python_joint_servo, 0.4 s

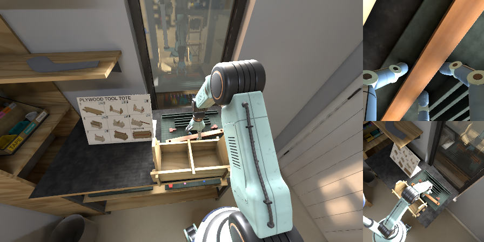R joints 11 38 100 2 37 -6, 493 -98 28, -1 0 -100, 99 -11 -1, 57, tips 0 -36 147, 32 18 146, -31 18 147. Torso joints 302. Base. Camera 45 181 696, 65 -25 -72, -37 -93 0
arm.servo_j([0.192, 0.662, 1.741, 0.034, 0.652, -0.104])
arm.gripper.move(0.057)
arm.move_thumb(0.000, -0.036, 0.147)
arm.move_index(0.032, 0.018, 0.146)
arm.move_middle(-0.031, 0.018, 0.147)
torso.move(0.302)
base.move(0.000, 0.000, 0.000)

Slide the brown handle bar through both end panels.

arm.servo_j([0.191, 0.663, 1.741, 0.033, 0.652, -0.103])
arm.gripper.move(0.045)
arm.move_thumb(0.000, -0.030, 0.147)
arm.move_index(0.028, 0.016, 0.146)
arm.move_middle(-0.025, 0.014, 0.147)
